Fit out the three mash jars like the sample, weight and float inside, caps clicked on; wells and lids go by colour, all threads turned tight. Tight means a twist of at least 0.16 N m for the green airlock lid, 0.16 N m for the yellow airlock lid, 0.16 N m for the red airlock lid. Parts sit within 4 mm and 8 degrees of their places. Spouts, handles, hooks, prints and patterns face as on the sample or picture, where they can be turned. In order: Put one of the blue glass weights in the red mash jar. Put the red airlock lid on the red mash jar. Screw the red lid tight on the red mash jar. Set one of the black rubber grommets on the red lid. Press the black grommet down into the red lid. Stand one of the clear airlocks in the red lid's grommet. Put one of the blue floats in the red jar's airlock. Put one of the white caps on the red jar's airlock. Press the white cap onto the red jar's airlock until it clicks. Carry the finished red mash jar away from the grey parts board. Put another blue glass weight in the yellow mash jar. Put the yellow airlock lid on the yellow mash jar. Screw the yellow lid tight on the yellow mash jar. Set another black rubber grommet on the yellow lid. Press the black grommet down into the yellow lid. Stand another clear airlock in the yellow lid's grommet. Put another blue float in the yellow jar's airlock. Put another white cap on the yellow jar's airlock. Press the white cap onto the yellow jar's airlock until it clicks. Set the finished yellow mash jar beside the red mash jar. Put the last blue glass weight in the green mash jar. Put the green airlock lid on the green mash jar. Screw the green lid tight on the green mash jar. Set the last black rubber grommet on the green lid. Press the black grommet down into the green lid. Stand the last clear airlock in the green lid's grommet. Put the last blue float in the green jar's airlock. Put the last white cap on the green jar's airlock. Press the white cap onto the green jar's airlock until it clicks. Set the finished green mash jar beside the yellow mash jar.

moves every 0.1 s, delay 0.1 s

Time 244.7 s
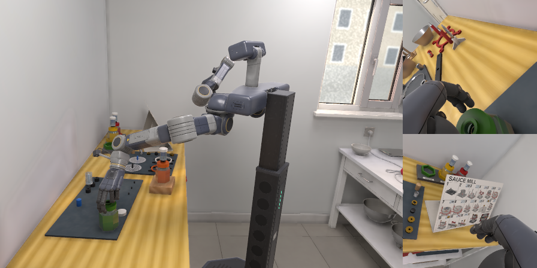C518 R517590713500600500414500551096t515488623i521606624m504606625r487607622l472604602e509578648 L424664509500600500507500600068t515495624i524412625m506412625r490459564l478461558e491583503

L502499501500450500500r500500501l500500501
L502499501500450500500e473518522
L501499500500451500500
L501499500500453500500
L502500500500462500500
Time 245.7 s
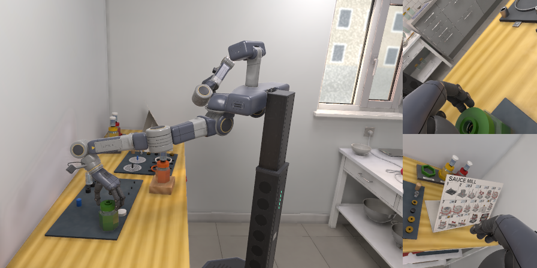C518 R517590713500600500414500551096t515488623i521606624m504606625r487607622l472604602e509578648 L424664509501600500404501527068t515495624i524412625m506412625r490460566l478461560e472597519

hold
hold
hold
L501499500
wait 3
Lt500495500i500506500m500505500
hold
Li500506500m500505500
Lt500496500i500506500m500505500
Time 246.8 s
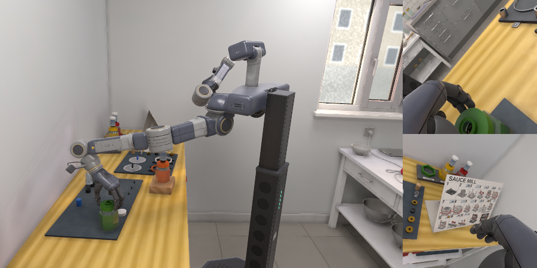C518 R517590713500600500414500551096t515488623i521606624m504606625r487607622l472604602e509578648 L424664509501600500404501527060t515491625i524417625m506416625r490460566l478461560e472597519

Lt500496500m500505500
Lt500501500i499500500m500501500
Lt500490499i499505500m500504499r500500499l501500499
Lt501478497i499510499m500510498r500500497l501500497
Lt502470495i499515498m500514497
Lt502472495r500500497l501500497
L502500500500502500500t502470494i498516497m499516496r500500497
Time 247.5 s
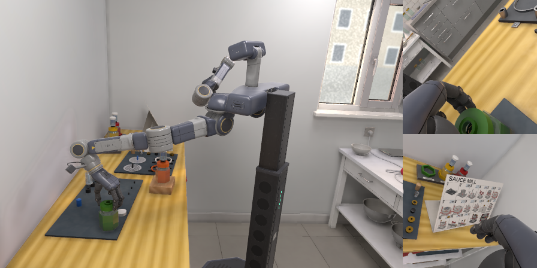C518 R517590713500600500414500551096t515488623i521606624m504606625r487607622l472604602e509578648 L424664509501600500404501527053t515487624i524421625m506419625r490460563l479461557e472597519

L502502500500507500500l501499498e500496500
L502503501500513500500r500500497l500500498
L501503501500518500500
L501503501500527500500r500499497l500500498
L501503500500539500500
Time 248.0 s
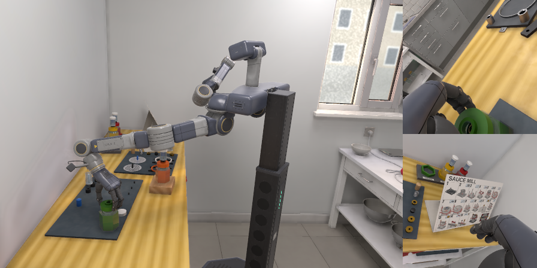C518 R517590713500600500414500551096t515488623i521606624m504606625r487607622l472604602e509578648 L424664509501600500410501543052t516487624i524421625m505420625r490460559l479461554e473595518

L501503500500546500500e518485481
L501503500500548500500r500499498l500499499
L501503500500549500500e522483482
L502503500500549499500
L502503501500549499500t501470494r499498499l500499499e530485481
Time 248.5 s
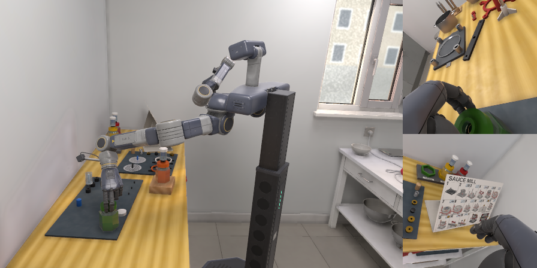C518 R517590713500600500414500551096t515488623i521606624m504606625r487607622l472604602e509578648 L424664509500600499470501595052t516488624i523422625m505420625r490458556l478460552e484587508

L502504500500549499500
L502504500500549500500e536486483
L502504500500549500500e538486485
L503504500500549499500t500470494i499515498m501514497l500499500e538490487
L503504500500549499500e535492490
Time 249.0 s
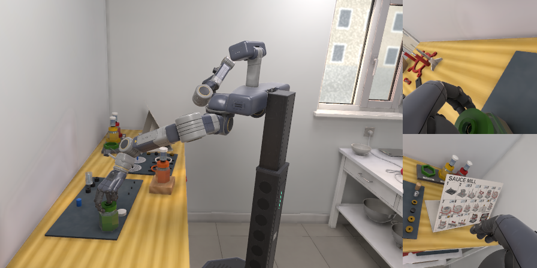C518 R517590713500600500414500551096t515488623i521606624m504606625r487607622l472604602e509578648 L424664509500600500556501583052t516488624i523422625m505420625r490457556l478459551e502579499

L503505500500543500500e527491494
L503505500500533500500e515491498
L502504499500520500500e507493500
L502504499500509500500
hold
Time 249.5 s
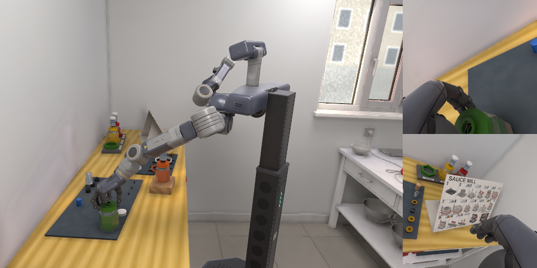C518 R517590713500600500414500551096t515488623i521606624m504606625r487607622l472604602e509578648 L424664509500600499595501530052t515488624i524422625m507420625r489457556l478458551e513573497

hold
L502503499t500477496i499511499m500511498
L502501499t500492500i500504500m500504500
L502500499t500501500i500499500m500499500
L502499499t500502500i500498500m500498500
Lt500503500i500497500m500497500
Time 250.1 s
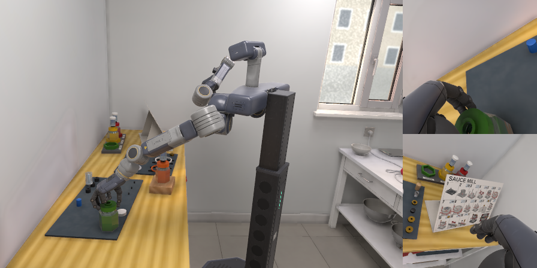C518 R517590713500600500414500551096t515488623i521606624m504606625r487607622l472604602e509578648 L424664509500600500596500527056t515490625i524420625m507419625r489457556l478458551e514572497

Lt500503500i500496500m500496500
Lt500505500i499493500m500495500r500502504l501502503
L501498501t500503500r500501503l501503504
Lr500502506l500501503
Lr500501503l500500502
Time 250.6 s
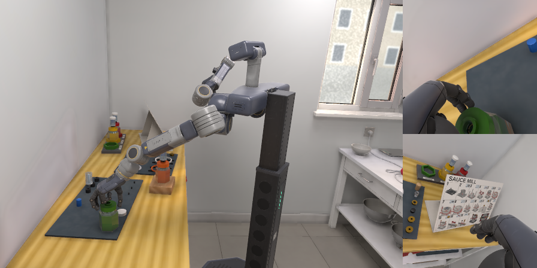C518 R517590713500600500414500551096t515488623i521606624m504606625r487607622l472604602e509578648 L424664509500600500596500528067t515495625i524413625m507413625r490458559l478460554e514572497

L501499500500499500500l501500502
L501497500500495501500t500499500r500500502l501500502
L501494500500490501500
L502492501500487500500r500500502l500500502
L502490501500485500500r500500502
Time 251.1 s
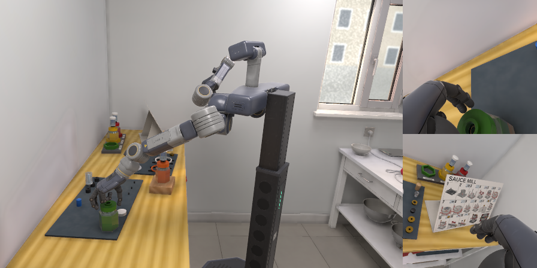C518 R517590713500600500414500551096t515488623i521606624m504606625r487607622l472604602e509578648 L424663509499600500593501537067t515494625i524412625m507413625r490459563l478460557e514573497

L501489500500484500500l500500502
L501489501500484500500r500500502
L501491501500487500500r500501501
L501493500500490500500l501501501
L502496500
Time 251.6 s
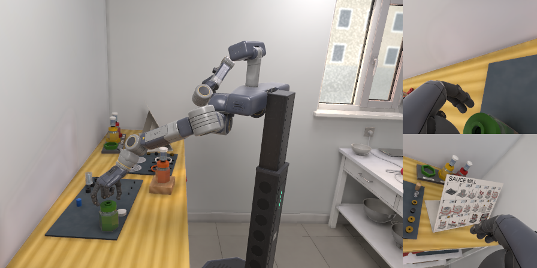C518 R517590713500600500414500551096t515488623i521606624m504606625r487607622l472604602e509578648 L424658509500600500581501559067t515494625i524412625m507413625r490459566l478460559e511572498

L502498500500498500500
hold
hold
L498498510t500497500i500504500m500504500
L495497520t500489500i500512500m500512500
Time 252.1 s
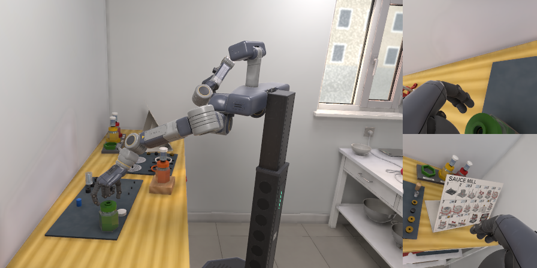C518 R517590713500600500414500551096t515488623i521606624m504606625r487607622l472604602e509578648 L424657509500600500577500564067t515494625i524412625m507413625r490460566l479461560e511572498

L491498533t500489500i500512500m500512500
L488500542500499500500t500489500i500511500m500510500
L487504548t500497500i500505500e461508515
L487508549500498500500t500497500i500503500e458509519
L487510549t500501500e458512522
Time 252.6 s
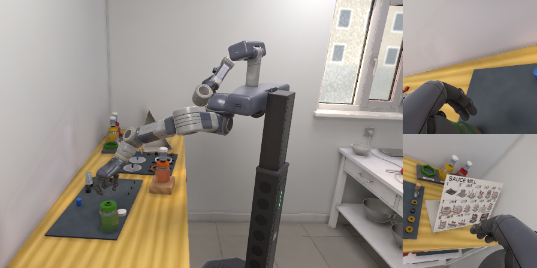C518 R517590713500600500414500551096t515488623i521606624m504606625r487607622l472604602e509578648 L417658530500600500577500564039t515481625i524427625m507427625r490460566l479461560e497574502

L487512549500499500500t500493499i500504499m499504499r500500499l500500499e459515525
L486513548500499500500t500497500i500501500m500501500r501500500l501500500e461518527
L486514548t500492499i500503500m500504499l500500499e463519530
L487514549500498501500t500501500i500498500m500498500r500500501l500500501e464517535
L487514549i500498500e466517539
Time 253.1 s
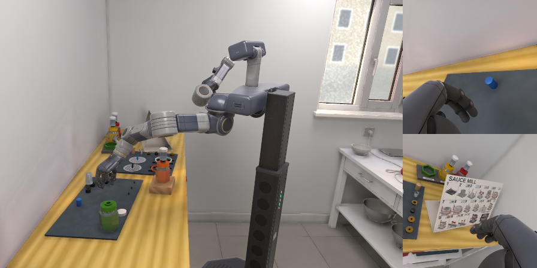C518 R517590713500600500414500551096t515488623i521606624m504606625r487607622l472604602e509578648 L408666556500600500575500566030t515475624i524431625m506431625r491460566l479461559e476582515

L487513549e471516539
L487512548501499500500e474518541
L487511548e476517544
L486511548500499500500
L487511547500499501500
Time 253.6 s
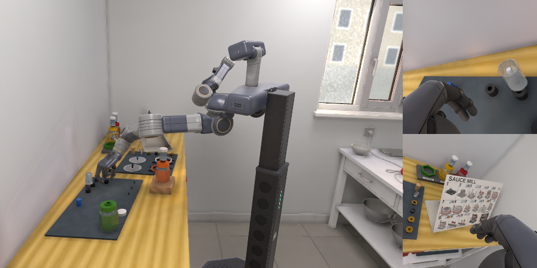C518 R517590713500600500414500551096t515488623i521606624m504606625r487607622l472604602e509578648 L400673582500600500573500568035t515478624i524428625m506428625r490460566l478461560e460591537

L489509543500499501500
L492506532500499501500
L495504521
L498501510
hold
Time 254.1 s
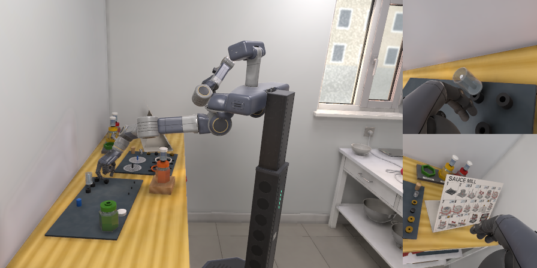C518 R517590713500600500414500551096t515488623i521606624m504606625r487607622l472604602e509578648 L394678600500600500572500569035t515478624i524428625m506428625r490460566l478461560e455598556

hold
hold
L500505499
L499511498e499505507
L500514499
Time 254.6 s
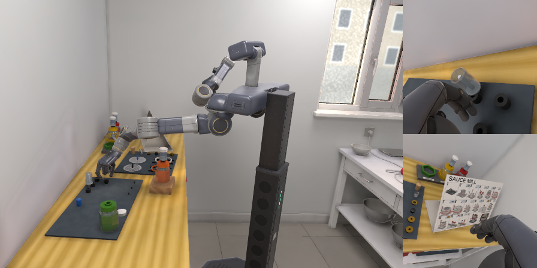C518 R517590713500600500414500551096t515488623i521606624m504606625r487607622l472604602e509578648 L394679600500600500572500569035t515478624i524428625m506428625r490460566l478461560e455599557

L501512500
L502507500500500500500
hold
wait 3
Lt500495500i500504500m500504500
hold
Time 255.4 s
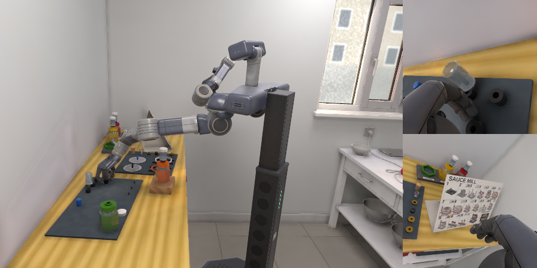C518 R517590713500600500414500551096t515488623i521606624m504606625r487607622l472604602e509578648 L394684600500600500572500569035t515478624i524428625m506428625r490460566l478461560e455601558

Li500505500m500504500
Lt500496500i500505500m500504500
L501499500i500505500m500504500
Lt500497500i500505500m500504500
Lt500501500i500500499m500504500
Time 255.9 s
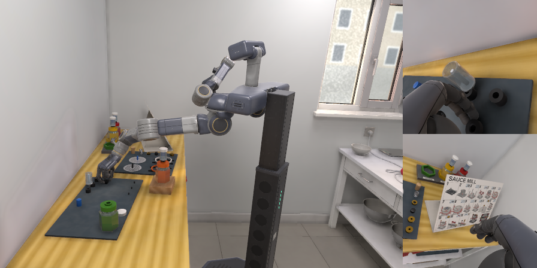C518 R517590713500600500414500551096t515488623i521606624m504606625r487607622l472604602e509578648 L394684599500600500572500569022t515472624i524435625m506434625r490460566l478461560e455601558

Lt500499500i500501500m500499500
Lt500492498i499504499m500502499r500500499l500500499
Lt501486496i499507498m500504498r500500497l501500497
L502495497500499500500t501490497i499505498
L504487493500498500500t502490497i499506498m500505498r500500497l501499497
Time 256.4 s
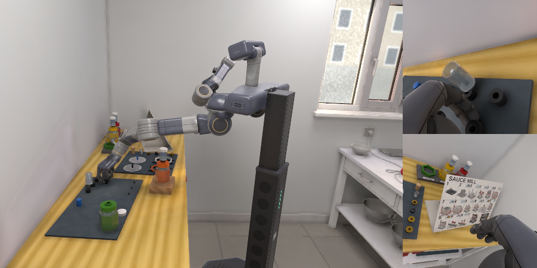C518 R517590713500600500414500551096t515488623i521606624m504606625r487607622l472604602e509578648 L394684600500600500572500569019t515470624i524437625m506436625r490460565l479461559e455601558

L507480482500497500500t502490497m500506498r500500497l501499497
L511477468500494500500t502490497i499506498r500500497
L514477458500492500500t501489497i499507498r500500497l500500498e507483465
L516478453500492500500r500500497l500500498e510480463
Re500500499 L516481451500492500500t501487496i499508498m499506498l500500498e514483462
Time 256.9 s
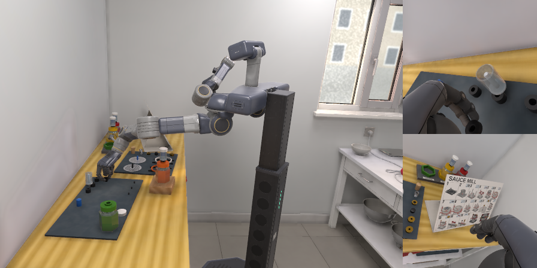C518 R517590713500600500414500551096t515488623i521606624m504606625r487607622l472604602e509578648 L398674587500600500566500575016t515469623i523438625m507437624r490460560l479460554e457595546

L516483451500492500500t502485496r500499498l500499498e517487462
L517484451500492499500e520487463
L517483450500492500500t502485495i499509497m500507497r500499498l500499499e522486465
L517483450500492500500r499499499l500499499e524486467
L516483451500492500500e525486470
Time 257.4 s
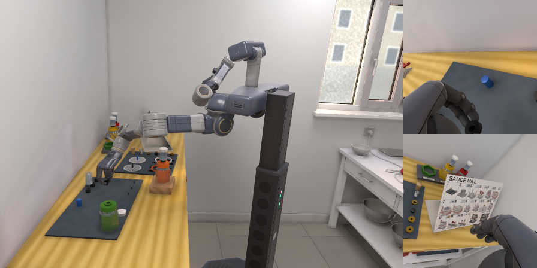C518 R517590713500600500414500551096t515488623i521606624m504606625r487607622l472604602e509578648 L407665560500600500554500584014t515467623i524439625m506438624r490459557l479459552e467586525

L517484451499492499500e526487473
L517484451499492499500r500498499e527489475
L517485451500491500500e529487477
L516486450500491500500
L516488451500492500500
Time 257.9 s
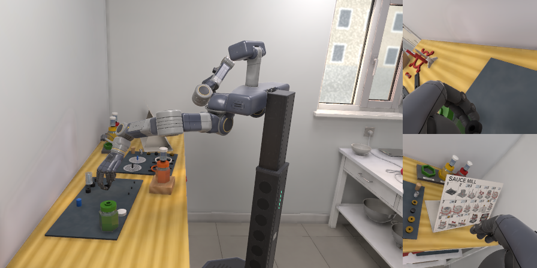C518 R517590713500600500414500551096t515488623i521606624m504606625r487607622l472604602e509577648 L416657533500600500540500592014t515467623i524439625m506438624r490457556l478458551e483578510

L516492453500493500500
L514496460499494500500e522496488
L510498471499495500500e514497493
L507500483e507498497
Le502500499
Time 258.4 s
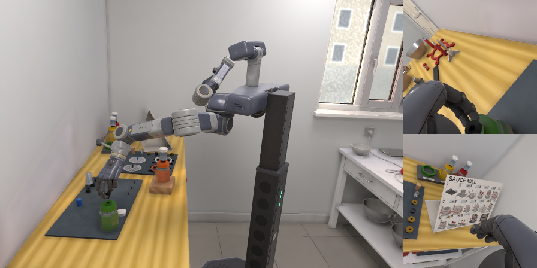C518 R517590713500600500414500551096t515488623i521606624m504606625r487607622l472604602e509577648 L423653510500600500528500596014t515467623i524439625m506438624r490457556l478458551e497576502

Lt503486496i498510497
hold
hold
hold
L503504502
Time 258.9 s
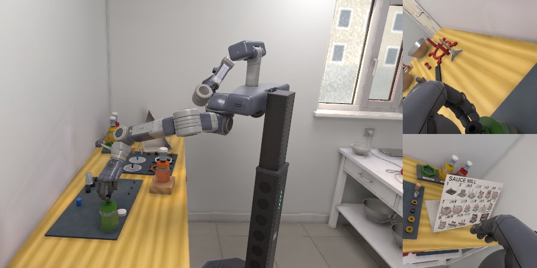C518 R517590713500600500414500551096t515488623i521606624m504606625r487607622l472604602e509578648 L424654509500600500528500596014t515468624i524440625m506439624r490457556l478458551e498575502

L504509503
L503511502500500501500
L502510501
L502506501
hold
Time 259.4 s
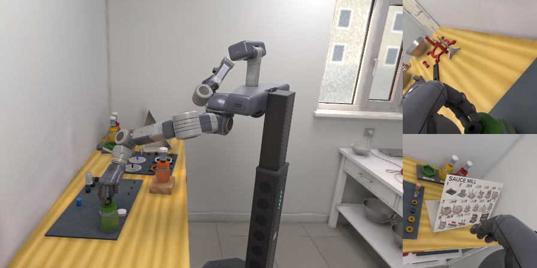C518 R517590713500600500414500551096t515488623i521606624m504606625r487607622l472604602e509577648 L424658509499600500528501596013t515468624i523440625m506439624r490457556l478458551e497578501

hold
hold
Lt501492498i499504499m500503500
L502501500t501500500i500500501m500500501
Lt500501500i500499500m500499500
L501500500t500502500i500498499m500497499
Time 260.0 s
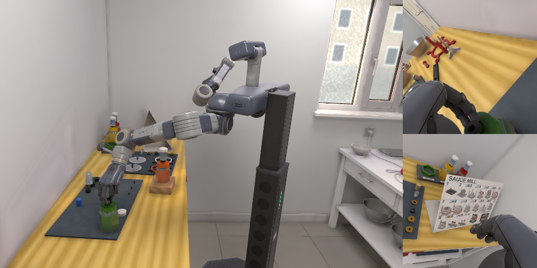C518 R517590713500600500414500551096t515488623i521606624m504606625r487607622l472604602e509578648 L424658509499600500528501596016t515469624i523439626m506438624r490457556l478458551e497578501

L501499501t500503499i500497499m500496499
L502496501t500506500i500492500m500492500r500501502l500501501
L502492501t500507500i500492500m500493501r500503503l501503503
L502488500t500505501i500494501r500502506l501502505
L502487500m500499501r500501504l500501503
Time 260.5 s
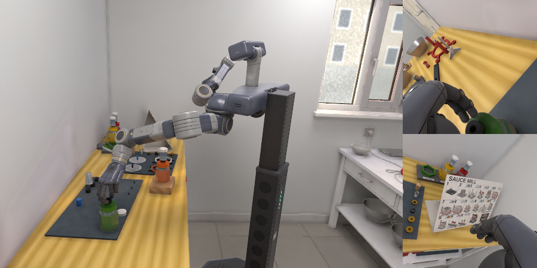C518 R517590713500600500414500551096t515488623i521606624m504606625r487607622l472604602e509578648 L424656509499600500528500596032t515477624i523430625m506430624r490459559l479461553e497578501

L501489500m500500501l500500502
L501493500m500500501r500500502l500500502e499494502
hold
Lr500500502l501500502
Lr500500502
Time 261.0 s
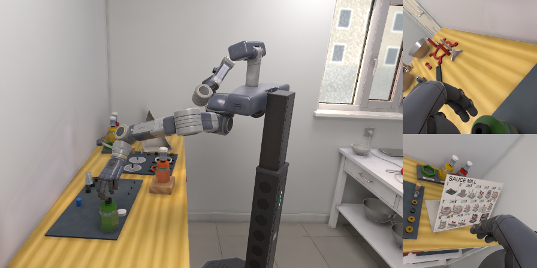C518 R517590713500600500414500551096t515488623i521606624m504606625r487607622l472604602e509578648 L424653509499600500528500596035t515478624i524429626m506429626r490460563l478461557e498575501

L502499502r500500502l500500502
L504499508r500500502
L506499514l500500501
L506500513
L504500510
L503503505
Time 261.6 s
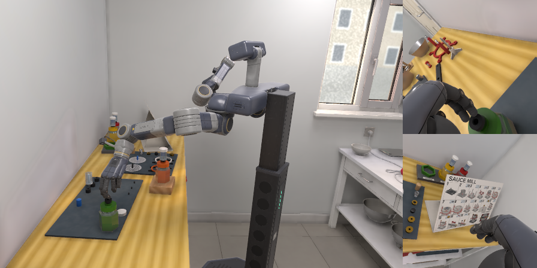C518 R517590713500600500414500551096t515488623i521606624m504606625r487607622l472604602e509578648 L426653514499600500528501596034t515478624i524429626m506429626r490460566l478461559e497575502

L502506502
L502508500
L501508500
L502511501m500499500
L502514501m500498501
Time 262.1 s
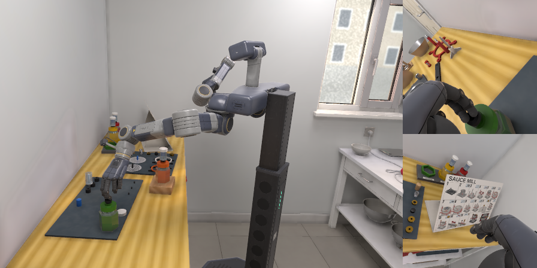C518 R517590713500600500414500551096t515488623i521606624m504606625r487607622l472604602e509578648 L426655515499600499527502596033t515478624i523430625m506430625r490460566l478461559e496576502

L502516501i500498500e496506501
L501515501m500498501e496506501
L502514501e498506500
Li501497501m501496502
L502510501503500498500
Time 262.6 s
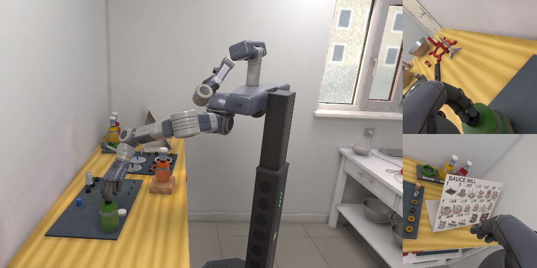C518 R517590713500600500414500551096t515488623i521606624m504606625r487607622l472604602e509578648 L426657514498600497527503596033t515478624i523430624m506430624r490460566l478461559e495578502

Li501497502m501496503
L502509501t500504500i501492502m501491503
L502501501i501491502m500490503
L501493501i501491501m500489502
L496489505502501499500i500493500m500491501
